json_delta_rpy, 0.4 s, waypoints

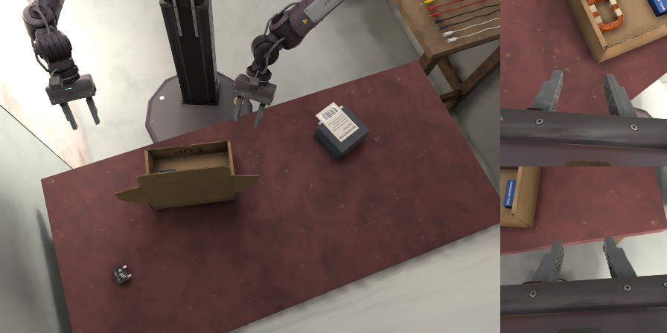R 414 -220 981, 58 19 -79, 31 -95 0, 50. L 366 222 940, 59 -19 -79, -31 -95 0, 51. Base. Camera 893 211 1975, -35 2 -94, -3 100 3

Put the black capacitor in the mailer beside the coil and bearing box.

{"right": {"position": {"x": 0.1, "y": -2.0, "z": 0.0}, "rotation": {"roll": 0.3, "pitch": 0.0, "yaw": 0.3}}, "left": {"position": {"x": 0.1, "y": -2.0, "z": 0.0}}, "base": {"forward": 40.1, "left": -90.2, "turn_left": 13.9}}
